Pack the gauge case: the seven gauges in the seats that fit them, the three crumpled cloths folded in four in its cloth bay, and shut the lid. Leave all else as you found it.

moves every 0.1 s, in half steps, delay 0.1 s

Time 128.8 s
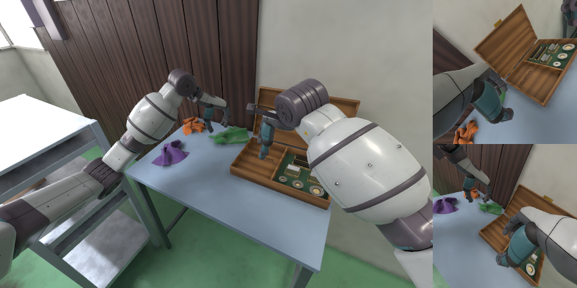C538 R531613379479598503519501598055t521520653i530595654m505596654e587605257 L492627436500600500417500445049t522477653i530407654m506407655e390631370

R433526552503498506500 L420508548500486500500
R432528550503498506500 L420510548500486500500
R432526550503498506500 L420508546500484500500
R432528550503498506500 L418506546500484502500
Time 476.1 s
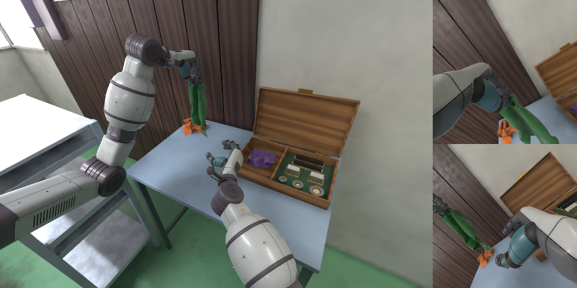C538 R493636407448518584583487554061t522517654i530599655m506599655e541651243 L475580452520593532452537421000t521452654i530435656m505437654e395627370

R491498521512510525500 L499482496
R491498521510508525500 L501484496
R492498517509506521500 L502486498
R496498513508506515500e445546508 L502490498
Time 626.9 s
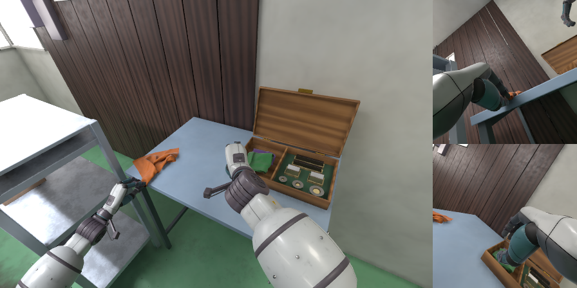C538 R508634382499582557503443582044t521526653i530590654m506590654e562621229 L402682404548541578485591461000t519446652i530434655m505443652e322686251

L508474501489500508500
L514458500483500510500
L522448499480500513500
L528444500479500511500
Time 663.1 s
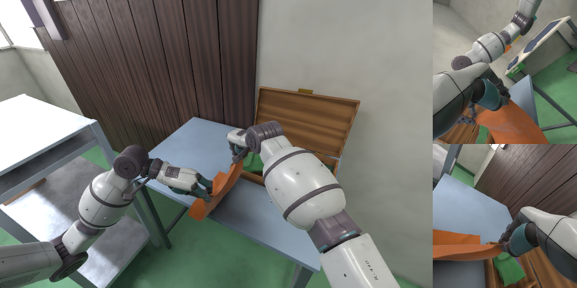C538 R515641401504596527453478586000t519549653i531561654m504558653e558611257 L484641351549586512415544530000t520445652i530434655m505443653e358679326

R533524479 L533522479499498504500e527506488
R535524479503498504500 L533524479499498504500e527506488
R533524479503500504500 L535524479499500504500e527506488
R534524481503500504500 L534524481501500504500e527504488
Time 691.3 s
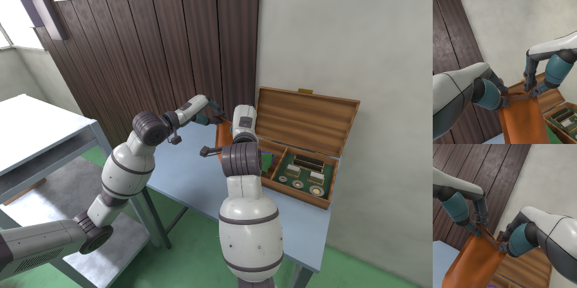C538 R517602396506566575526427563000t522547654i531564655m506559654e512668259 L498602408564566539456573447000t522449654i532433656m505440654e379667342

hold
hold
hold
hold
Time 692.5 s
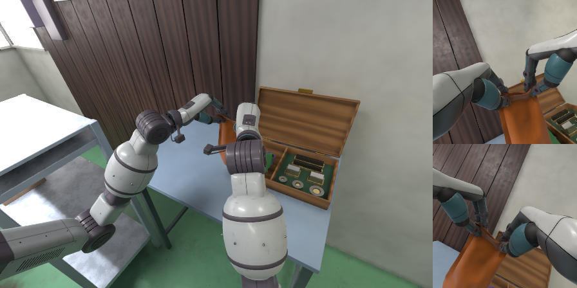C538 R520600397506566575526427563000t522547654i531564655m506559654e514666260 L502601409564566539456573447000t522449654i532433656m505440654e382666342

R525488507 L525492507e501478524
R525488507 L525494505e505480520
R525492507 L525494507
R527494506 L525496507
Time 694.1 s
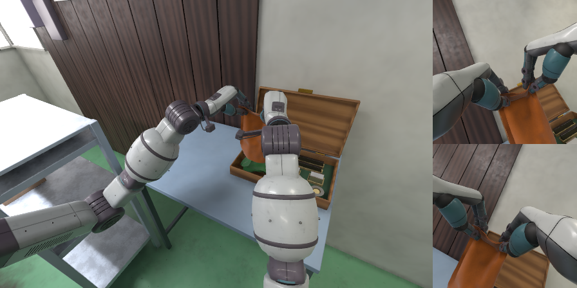C538 R541597406506566575526427563000t522547654i531564655m506559654e525656263 L523600417564567539456573447000t522449654i532433656m505440654e391653353

R511516507 L509516509498500502500e493492509
R507520505498500502500 L507520505
R505524505 L505524503496502503500
R505526503496500501500 L504526501
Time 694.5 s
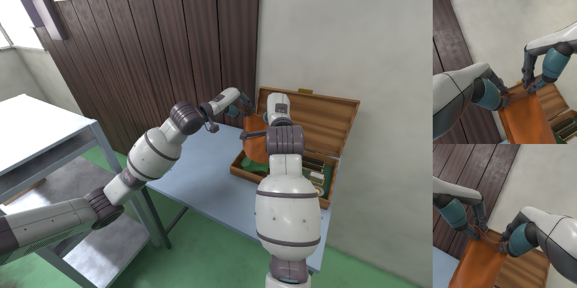C538 R543600407505567574527428564000t522547654i531564655m506559654e525656262 L525603419563568538455572446000t522449654i532433656m505440654e390652354

R502522502 L503522504498500500500
R502516500498500502500 L500516502
L500508500498500500500
R500502500
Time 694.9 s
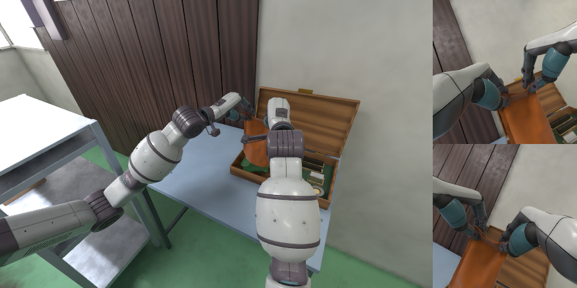C538 R544604407504568573527429565000t522547654i531564655m506559654e525657261 L525607419563568537455571446000t522449654i532433656m505440654e390654353

hold
hold
hold
hold
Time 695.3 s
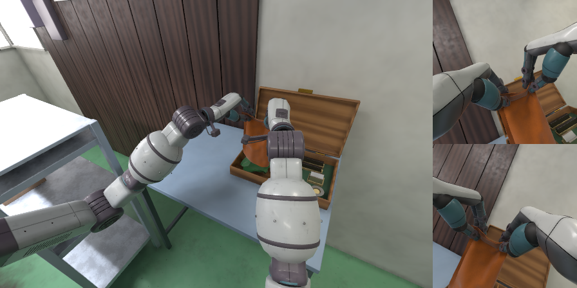C538 R544605407504568573528429565000t522547654i531564655m506559654e525657261 L525608419563569536455570445000t522449654i532433656m505440654e390654353

hold
hold
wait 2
R503504506 L503504506
R505510509 L506508511
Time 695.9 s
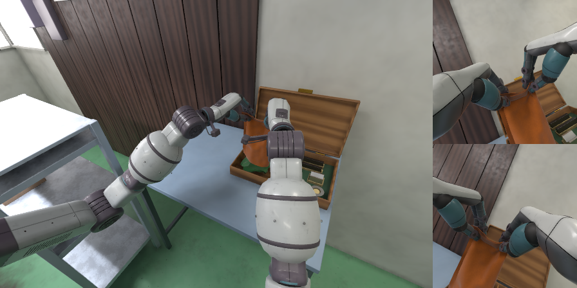C538 R544605408504568573528429565000t522547654i531564655m506559654e525657261 L525608419563569536455570445000t522449654i532433656m505440654e390654353

R508516517 L508514517
R511518521 L509518521
R511520523 L511520523
R511520523 L511520523
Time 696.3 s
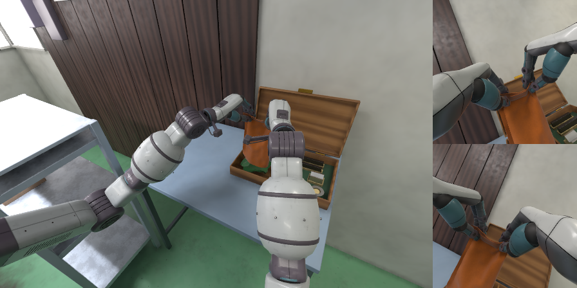C538 R546608411504568573528429565000t522547654i531564655m506559654e524657263 L527611423563569536455570445000t522449654i532433656m505440654e391653353

R511520523 L511520523
R511520523498502500500 L511520523
R511520523 L511518523498500502500
R511518523498500500500 L511520523
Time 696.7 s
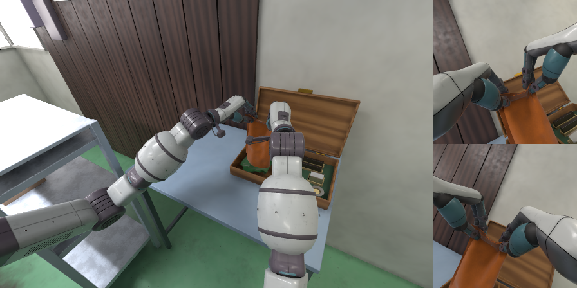C538 R548612416504569572528430565000t522547654i531564655m506559654e524656264 L530615427563569536454570445000t522449654i532433656m505440654e392652354

R513520522 L511520523
R513520522498500502500 L513522520498500500500
R513522520 L513518520e498484514
R513520520 L511520521e489476524
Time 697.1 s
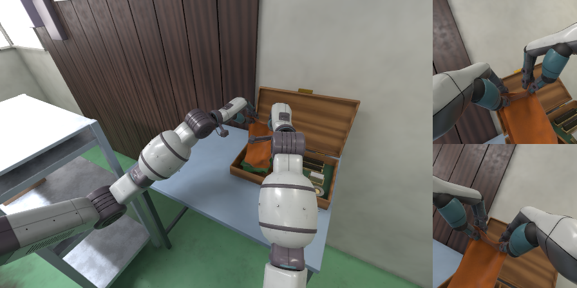C538 R551617421503570571529431566000t522547654i531564655m506559654e524654267 L533619432562570535454569444000t522449654i532433656m505440654e393650355

R511522521 L509520521e491480519
R511522521498500500500 L511522521498500500500e503488510
R511524521 L513520520e511492505
R513522520 L515520520498500502500e510492503
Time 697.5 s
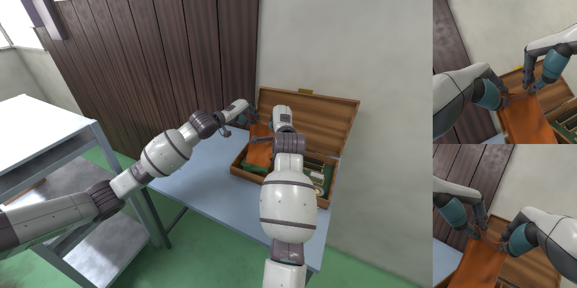C538 R553621425503571571529432567000t522547654i531564655m506559654e524653269 L534623436562571535454568443000t522449654i532433656m505440654e392647358

R513522520498502500500 L513522518e510492503
R513520520 L511522521498500500500e510492503
R513522520498500502500 L511522519498500500500e512492502
R513524518498500502500 L513522520496500503500e512490502
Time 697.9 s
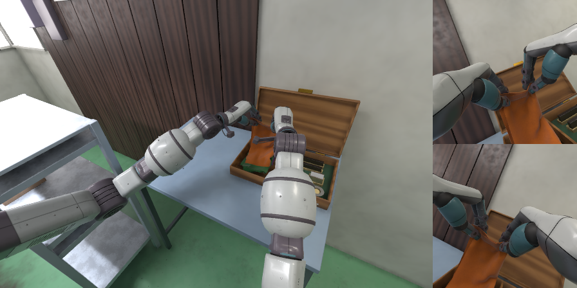C538 R555625429503571570529432567000t522547654i531564655m506559654e523652271 L537628440561571534453567443000t522449654i532433656m505440654e394645358

R513524518498500502500 L513522518e513488504
R513524518498500500500 L513522518
R513522518496500501500 L511524519498498500500
R510522517 L511522519496500501500
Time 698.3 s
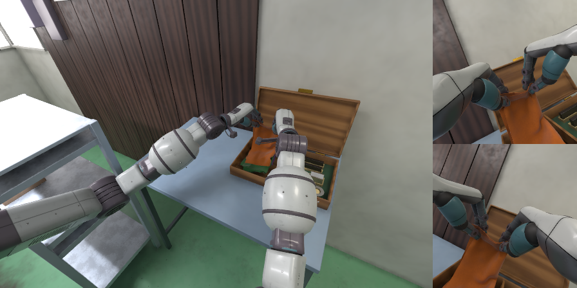C538 R558631433502572569530434569000t522547654i531564655m506559654e524649273 L539633444560573533452566442000t522449654i532433656m505440654e397643359

R510524517498502502500 L511522519496500503500
R510526517498502502500 L511522519
R511526519496500503500 L512526516498500502500
R510524517 L510526515496500503500
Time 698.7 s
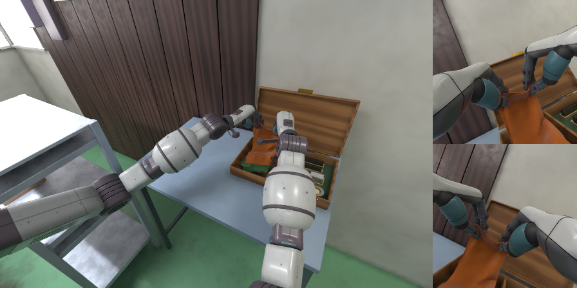C538 R560636436502574568531435570000t522547654i531564655m506559654e523648276 L542637448559574532452564440000t522449654i532433656m505440654e400641360

R508520513 L508520513
R505516509498500500500 L505512509
L501506506
hold
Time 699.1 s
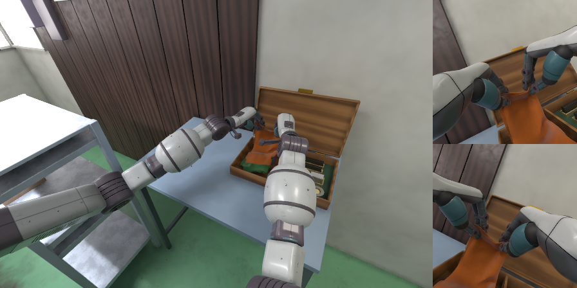C538 R562639439501575566531437571000t522547654i531564655m506559654e524645278 L543641451559575530451563440000t522449654i532433656m505440654e402639360

hold
hold
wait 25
R497502496 L497502496
R495504491 L495504491498500500500
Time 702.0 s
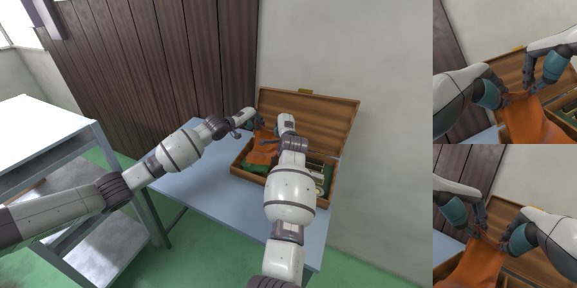C538 R562639439501575566531437571000t522547654i531564655m506559654e524645278 L543641451559575530451563440000t522449654i532433656m505440654e402639360

R490508483498500502500 L490506483
R487508480 L487504480
R485508480 L485508478
R485510480 L485512478498500502500
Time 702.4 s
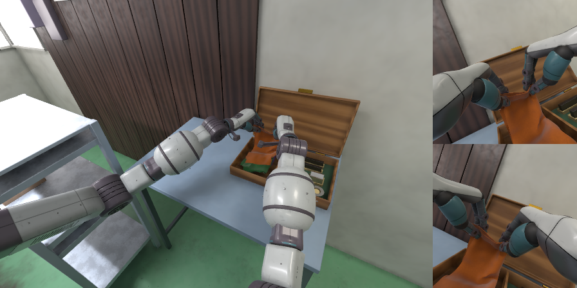C538 R560641435500575566532437571000t522547654i531564655m506559654e523649275 L541643447559575530451562439000t522449654i532433656m505440654e399643358

R485512480498500500500 L487512480
R487512480 L487514480
R487516480 L489514479498500500500
R489516481498500502500 L489516479
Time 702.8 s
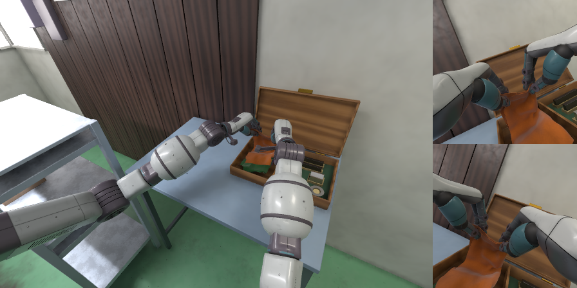C538 R557643431500576565532438572000t522547654i531564655m506559654e522653271 L538645443558576529451561438000t522449654i532433656m505440654e396648356

R489516481 L489518481
R490518483 L488520484498500502500
R490520483498500500500 L488520486
R490520483 L490520485
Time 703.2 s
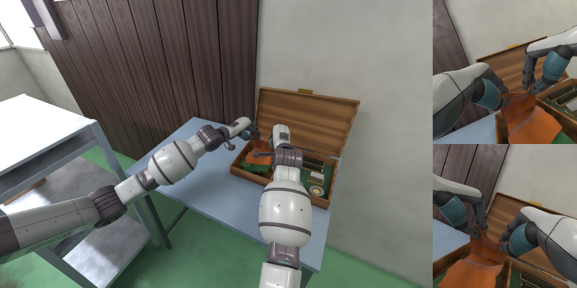C538 R554647427500576565532439572000t522547654i531564655m506559654e520657267 L535649439557577529450560438000t522449654i532433656m505440654e393652354

R492522483498500500500 L490520485498500500500
R492520485 L492524485e483512494
R492522487498500502500 L492522487498500500500e485510496
R490524487496500503500 L492524487498500502500
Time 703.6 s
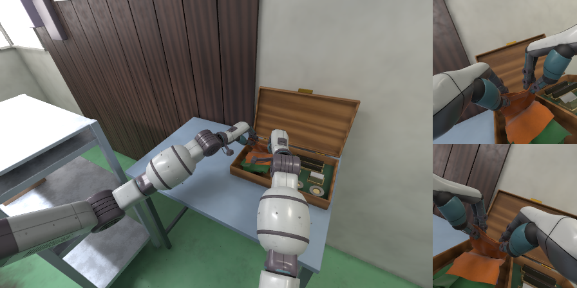C538 R553651424500577564533439573000t522547654i531564655m506559654e519660264 L534653436557577528450560437000t522449654i532433656m505440654e390654352

R490524489 L492524487m502511494
R492522489 L492524487498500502500
R492526489498500502500 L492526489496500501500
R494522489496500503500 L494522489
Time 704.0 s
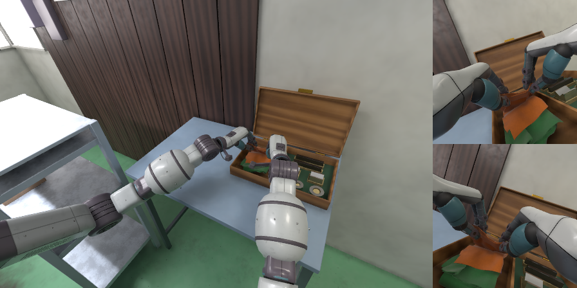C538 R551656421499578563533441573000t522547654i531564655m506559654e518663261 L532658433556578527449558436000t523449654i532433656m506440655e388657350

R495520491 L495520491498502500500
R497514492 L497514492498500502500
R497508496 L497508496
hold
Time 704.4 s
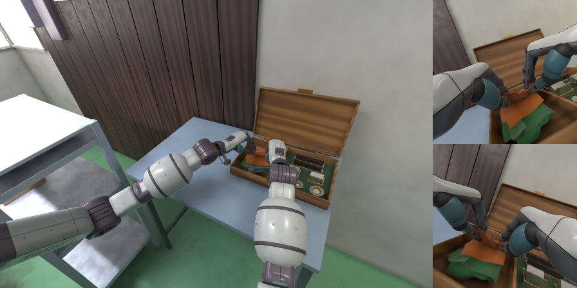C538 R550660420498579562534442574000t522547654i531564655m506559654e517664260 L531662431556579526449557435000t523449654i532433656m507440655e388659349

hold
hold
R498502500 L500502500
R498504498 L498504498
R497508496 L497508494
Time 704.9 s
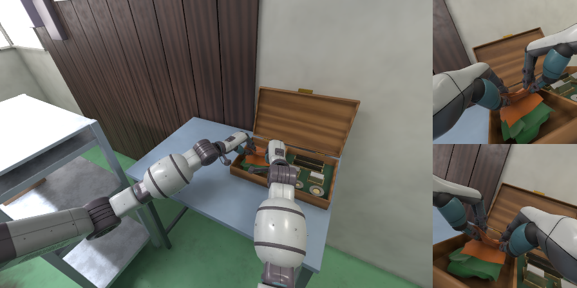C538 R550660420498579562534442574000t522547654i531564655m506559654e517664260 L531662431556579526449557435000t523449654i532433656m507440655e388659349

R499508496 L495508493
R499506496 L497508492
R500504498 L497506496
hold
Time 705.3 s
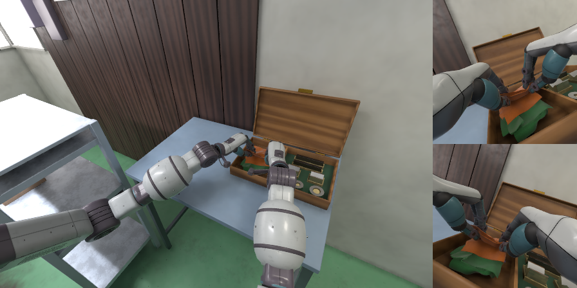C538 R549661419498578562534442574000t522547654i531564655m506559654e517665259 L530664430556579526449557435000t523449654i532433656m507440655e387660347

R500502500 L498502498
hold
hold
hold
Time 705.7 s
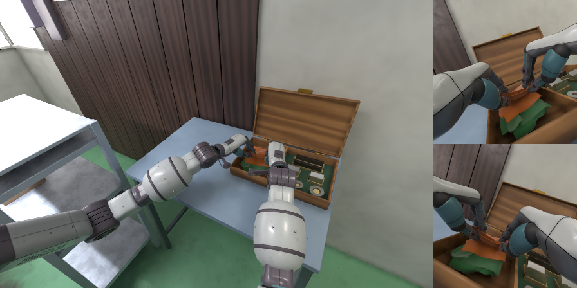C538 R549662419498578562534442574000t522547654i531564655m506559654e517665258 L530664429556579526449557435000t523449654i532433656m507440655e386661347

Rt503533485i498477489m501492495 Lt503466484i497525489m500509494
Rt501517493i499494497m500503498 Lt501484492i498511494m500498497
Rt500496498i499510499m500516500 Lt499507498i499493498m500484499
Rt500487500i500517501m501516501 Lt499517500i500487499
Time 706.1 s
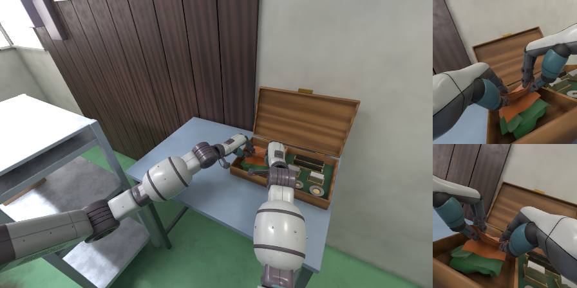C538 R549662419498579562534442574000t522549652i530567655m505565653e517665258 L530664429556579526449557435000t522449652i531430655m506435653e386661347

Rt500484501i500519500m501519501 Lt499519500i499487499m500481501
Rt500488501i500510499m500510500 Lt500514501m500490501
Rt500496500i500502499m500505500 Lt500504500i500498500m500495501
Ri500498499
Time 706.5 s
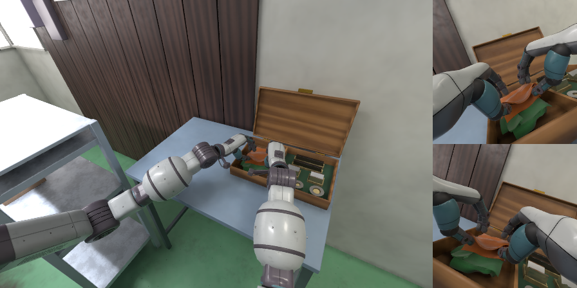C538 R549662419498579562534442574028t522534653i530583655m506582654e517665259 L530664429555579526449557435028t521466653i530418654m506418654e386661347

Rt500501500
Ri500499500m500499500
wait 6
R497496496 L497496496
R495492491 L495492491
R490488483 L490486485
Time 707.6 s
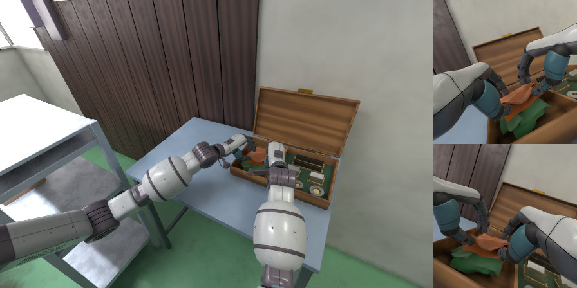C538 R549661418498579562534442574026t522535653i530581654m506581654e517665258 L529664429555579526449557435027t521466653i530419654m506418654e386661347

R489484479 L487482482
R489482479 L485478482
R491478481498500502500 L488476486
R491476481496500503500 L488476488496502503500
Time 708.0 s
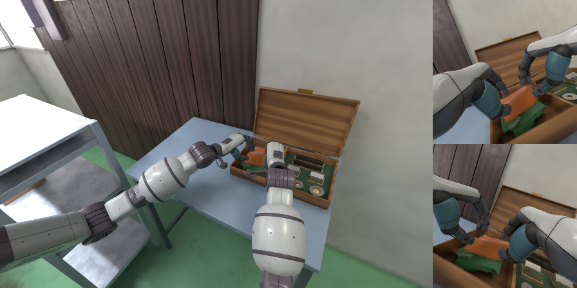C538 R547658414498579562534442574026t522535653i530581654m506581654e516667256 L527660425556579526449557435027t521466653i530419654m506418654e384662346

R494476483494500503500 L490474489
R494476483 L490470489496500503500
R496476484496498503500 L491470491496500503500
R500476484494498503500 L491468493496500503500
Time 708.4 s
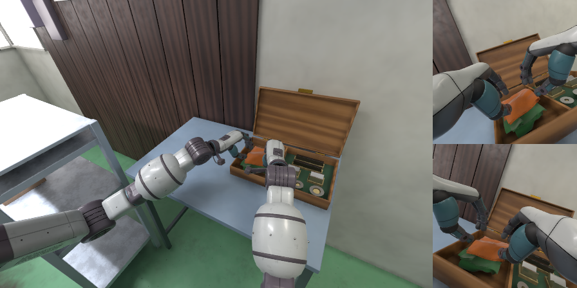C538 R545652410496580559535445576026t522535653i530581654m506581654e518667254 L524654423554581524448554434027t521466653i530419654m506418654e382661348

R502472488494500503500 L492470497496500503500
R505472493494500503500 L492472499494500503500
R509472495495500505500 L491470505493500505500
R512472496493500505500 L491470507493500505500e498472527
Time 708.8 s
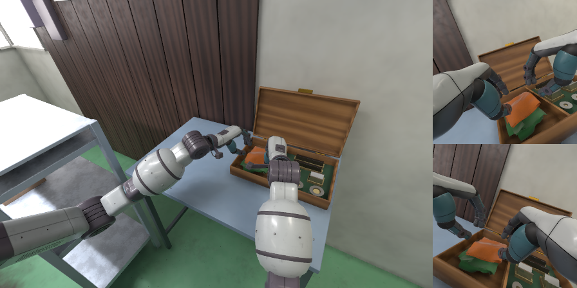C538 R546647408494582556536449578026t522535653i530581654m506581654e521664255 L522648423553583521447551432027t521466653i530419654m506418654e381658351

R514472496492500503500 L493468509493500505500e498472527
R514470496494500503500 L493470509493502505500
R514474496495500505500 L493470509493502505500
R512476496494500503500 L493474507494500503500
